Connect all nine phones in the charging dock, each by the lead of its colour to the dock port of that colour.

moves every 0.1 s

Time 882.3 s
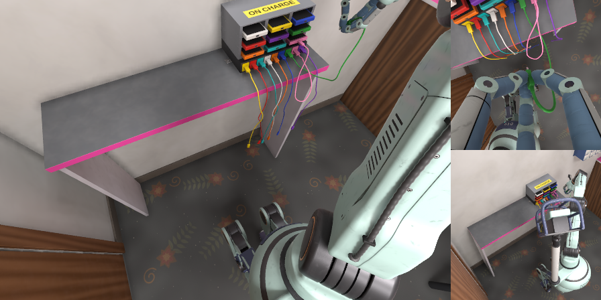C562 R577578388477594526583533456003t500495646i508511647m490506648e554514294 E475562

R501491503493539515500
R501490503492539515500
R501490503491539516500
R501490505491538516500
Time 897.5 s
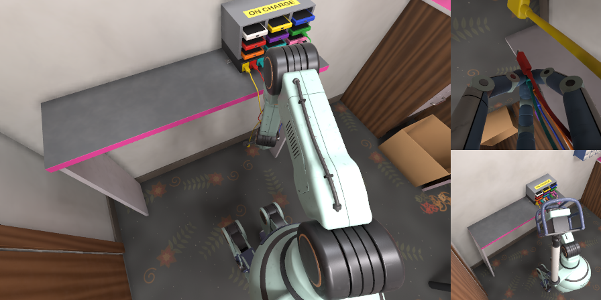C562 R546722384514587547528451583004t500492645i509509646m491506647e534581344 E475562

Rt500519491i486487491
Rt500523488
Rt500525485m501498500
Rt500524484m502496499
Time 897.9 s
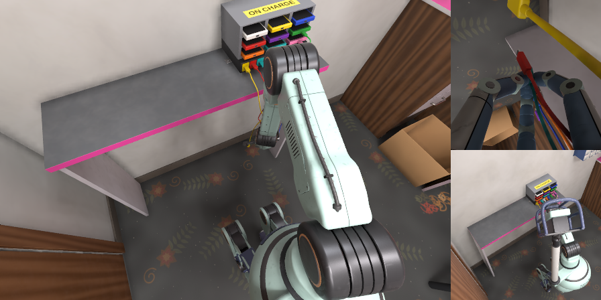C562 R546722384514587546528451583003t500499645i507514647m490507648e534581344 E475562

Rt500521485i487481490m501496499
hold
hold
hold
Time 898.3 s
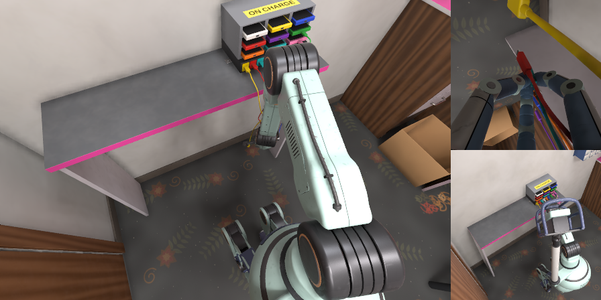C562 R546722384514587547528451583004t500500644i507515647m490507648e534581344 E475562

Rt500501497i503500499m492503499
Rt500487498i511506500
Ri510505499
Rt500486499i510505500
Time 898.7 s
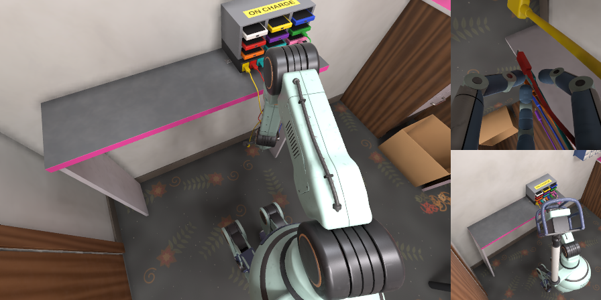C562 R546722384514587547528451583022t500489642i516519647m483510647e534581344 E475562

Rt500489503i503497500
Rt500493504i500493500
Ri499492500
hold
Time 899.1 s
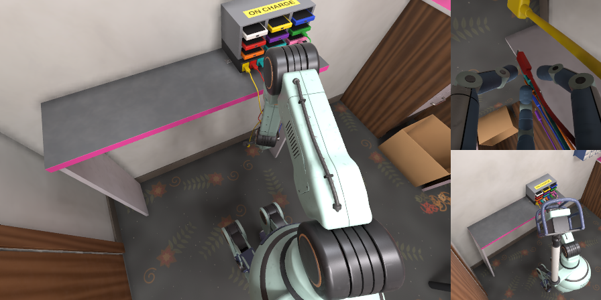C562 R546722384514587547528451583026t500480646i518513647m482510647e534581344 E475562

Ri500497500
Rt500499501
hold
Ri500499500
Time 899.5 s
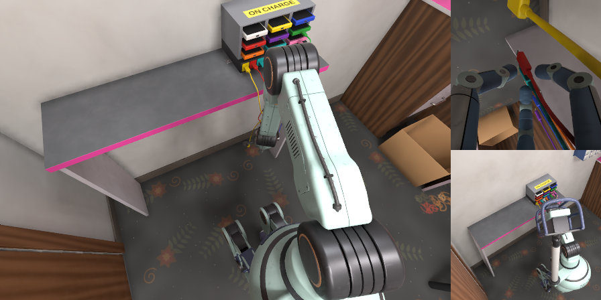C562 R546722384514587547528451583026t500479647i518511647m482510647e534581344 E475562

hold
R499499499
R497498499500501500500
R497499499500505500500
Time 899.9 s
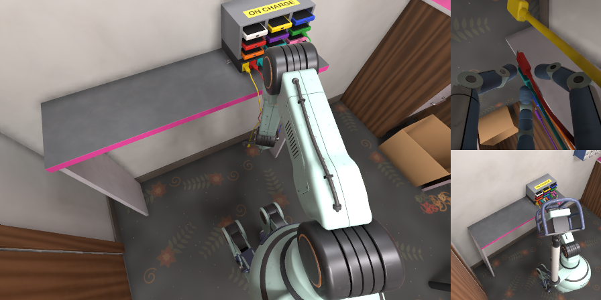C562 R546721383515587546529451582026t500479647i518510647m482510647e534581344 E475562

R497500499499510500500
R496500499499513500500
R496499499500514499500
R497500499500514499500
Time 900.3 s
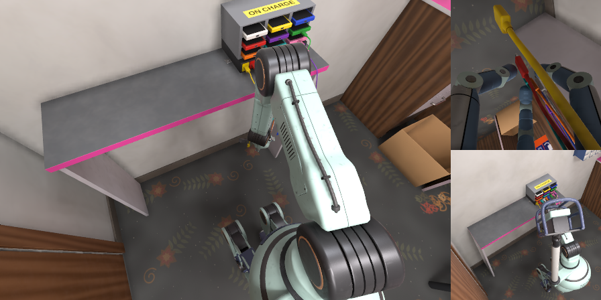C562 R544721383524588542545452575026t500479647i518510647m482510647e529581343 E475562

R497500499500513499500
R493500497500509500500
R489500495
R488500494
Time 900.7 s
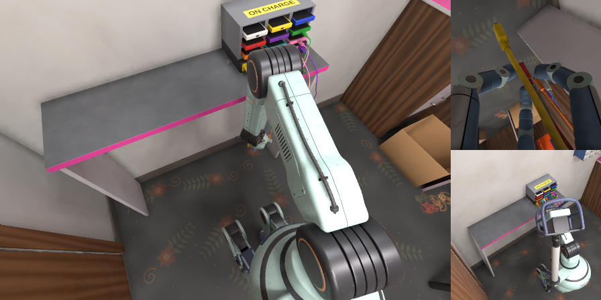C562 R541721381528588539552452570026t500479647i518510647m482510647e525581342 E475562

R487499492
R491496487
R497492483
R503486485
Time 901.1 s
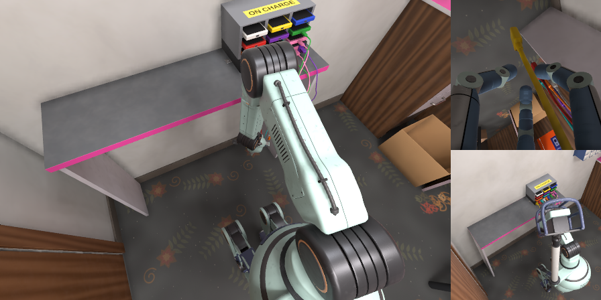C562 R538719375528588539552452570026t500479647i518510647m482510647e521579340 E475562

R507481489
R510478491
R510477492500499500500
R512473496500493500500
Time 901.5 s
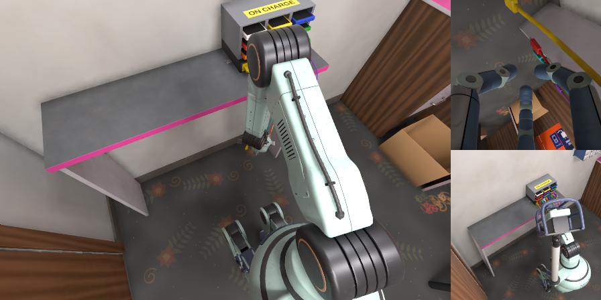C562 R542709371527588540551452571026t500479647i518510647m482510647e524569338 E475562

R516469501500486500500
R518467503500483500500
R517468504500483500500
R510472508500488500500
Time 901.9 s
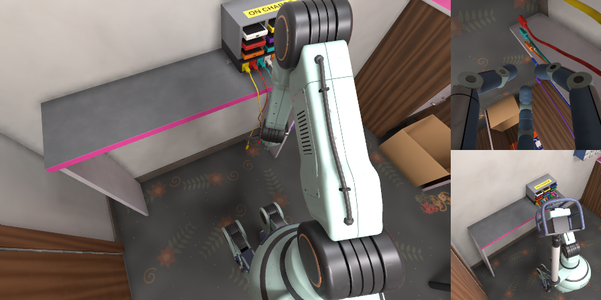C562 R549694373517587546532451581026t500479647i518510647m482510647e534555335 E475562

R503478513
R498487514
R496495513
R495501512
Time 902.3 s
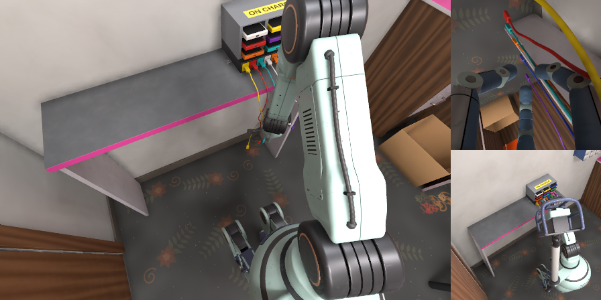C562 R548690379516588546531452582026t500479647i518510647m482510647e536550332 E475562

R495506508
R496512505
R497517501
R497520500
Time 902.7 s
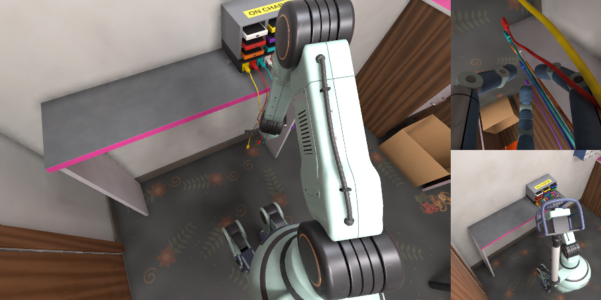C562 R547695380516587546531452582026t500479647i518510647m482510647e534555335 E475562

R497521500
R497520499
R498520499
R498520499
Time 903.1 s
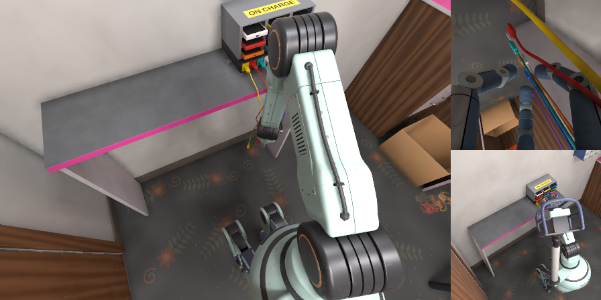C562 R546705380516588546531452582026t500479647i518510647m482510647e533563338 E475562

R498521499
R498524500
R498528503
R500527506
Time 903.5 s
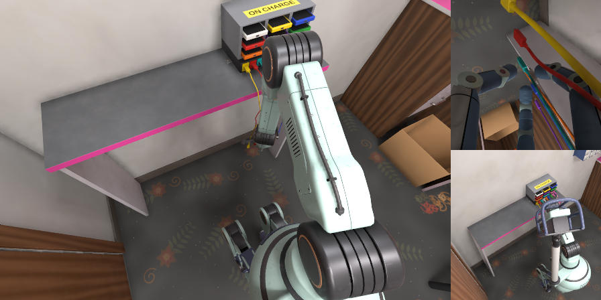C562 R545716381516588546531452582026t500479647i518510647m482510647e532574342 E475562

R503523509
R504514507
R502506503
hold
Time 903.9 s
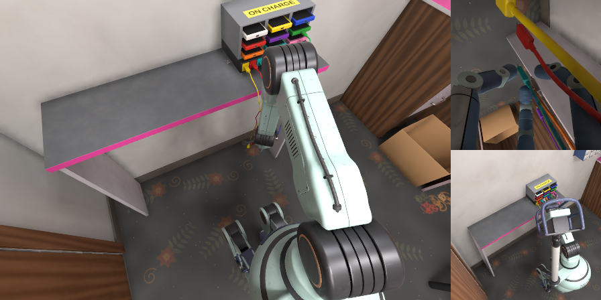C562 R546721383516588546531452582026t500479647i518510647m482510647e533581344 E475562

hold
hold
hold
hold
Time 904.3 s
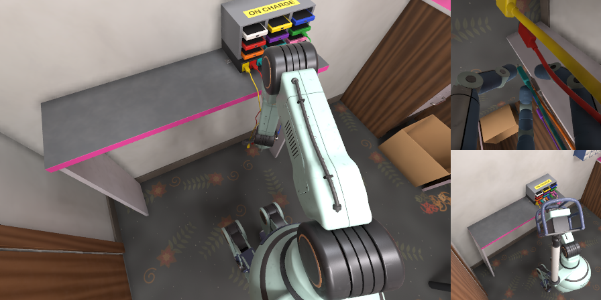C562 R546721383516587546531452582026t500479647i518510647m482510647e533581344 E475562

R502500500
R504500500
hold
hold
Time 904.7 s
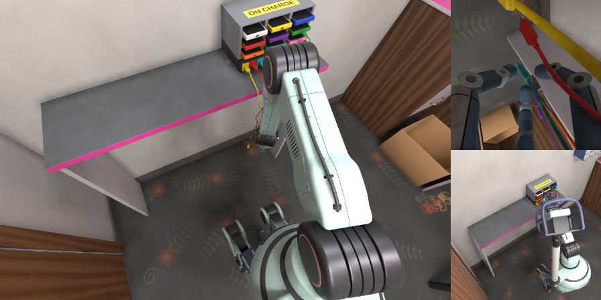C562 R547721383516587546531452582026t500479647i518510647m482510647e534581344 E475562

hold
Rt500517498i487493498m509495500
Rt500520496i485492496
Ri485491495
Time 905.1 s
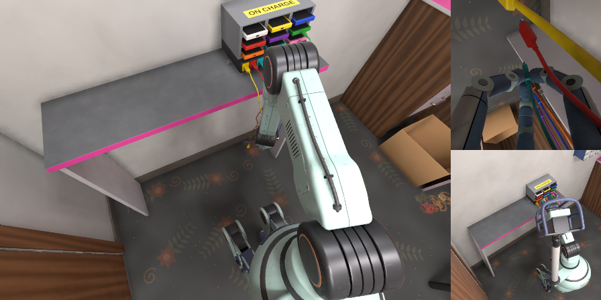C562 R547721383516587546531452582006t500492646i509508646m489507647e534581344 E475562

Rt500513494i485490492
Rt500518489i485487490m502499499
Rm504498499
Rt500516491i488485491m505497498
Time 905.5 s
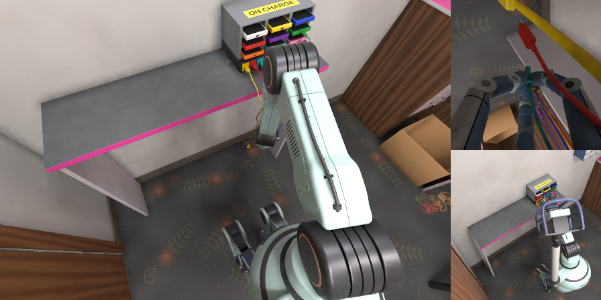C562 R547721383516587546531452582004t500495645i507511646m490506648e534581344 E475562

Rm507496497
Rm509495495
hold
hold
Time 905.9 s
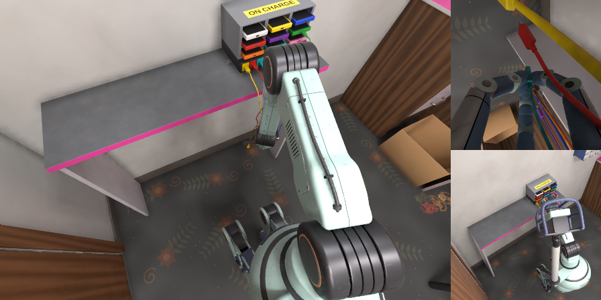C562 R547721383516587546531452582003t500495645i507510646m490506647e534581344 E475562

R506497491
R513491481499501500500
R515478478496502501500
R512464480493503502500
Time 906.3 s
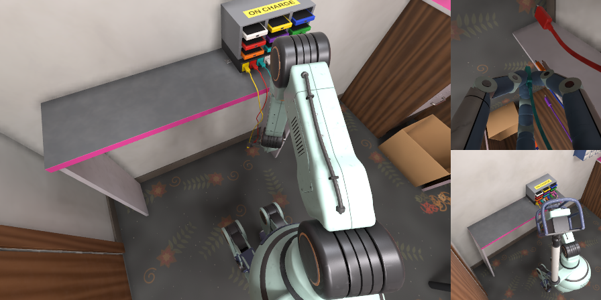C562 R552714376516589542533455583003t500495646i507510646m490506647e537575343 E475562

R508450484492503503500
R504444489492502504500
R501463495
R500486499498501501500
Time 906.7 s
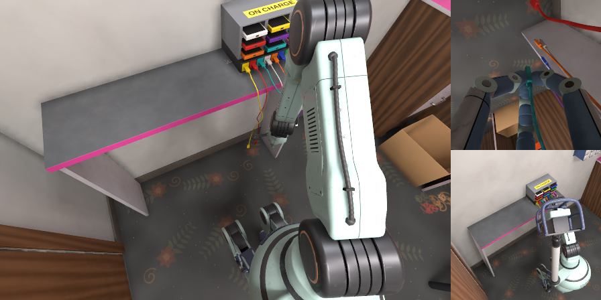C562 R553696371513593534536463586003t500495646i507510646m490506647e540553335 E475562

hold
hold
hold
hold
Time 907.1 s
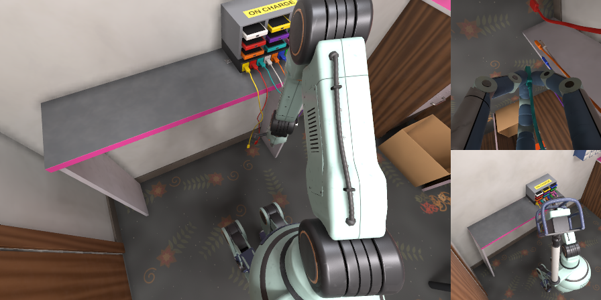C562 R554696371513593534537464586003t500495646i507510646m490506647e540553335 E475562

hold
hold
hold
hold
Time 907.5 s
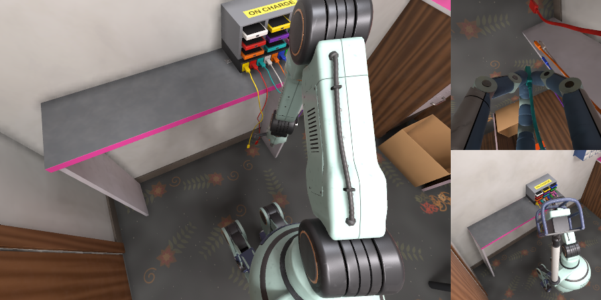C562 R554696371513593534537464586003t500495646i507510646m490506647e540553334 E475562

hold
hold
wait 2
R500472498497501502500
R500446497494501504500
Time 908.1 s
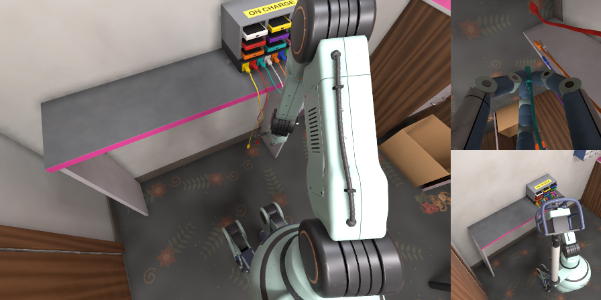C562 R553692371512594532538466586003t500495646i507510646m490506647e541549331 E475562

R500444497494501505500
R500454498494501505500
R501459500495501504500
R501452500495501504500
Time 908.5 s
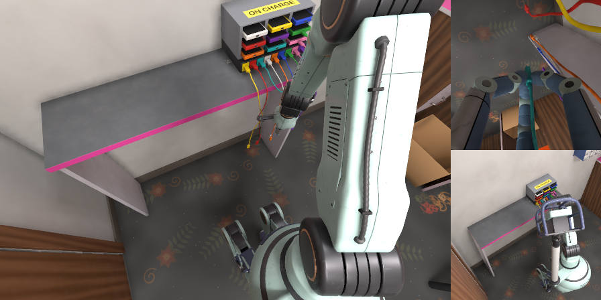C562 R553670370506597524541476588003t500495646i507510646m490506647e543531318 E475562

R501441500494500505500
R501435501494499505500
R500434503495498505500
R498435504496498504500
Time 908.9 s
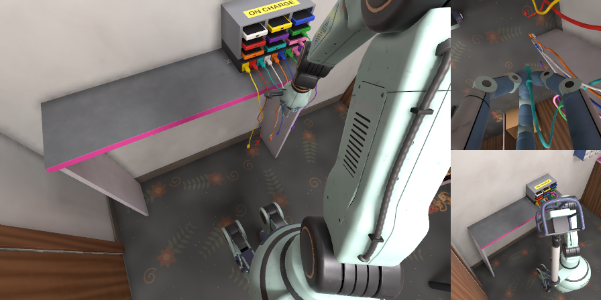C562 R553643370499599517541485590003t500495646i507510646m490506647e544518301 E475562

R497434505497497503500
R497433506498497503500
R496433507499496503500
R496438506501497501500
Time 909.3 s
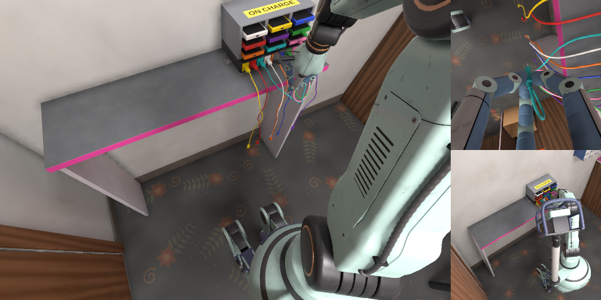C562 R552614372494599514537489592003t500495646i507510646m490506647e543511288 E475562

R497442504502498500500
R499452502501506502500
R500463502500516505500
R500474503500527508500
